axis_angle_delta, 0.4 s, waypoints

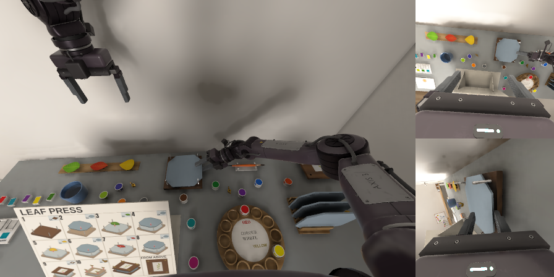R 556 5 54, 1 81 -58, -1 -58 -81, 44. L 539 265 460, 0 0 -100, 0 -100 0, 110. Base. Camera 137 -4 711, 67 -4 -74, -6 -100 0

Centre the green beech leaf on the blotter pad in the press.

right position: 0.0 -1.2 -0.5; rotation: -1.00 0.07 -0.02 2.5
left position: 0.0 0.0 0.0; rotation: 0.54 -0.84 -0.02 0.1
base: 0.0 0.0 0.0
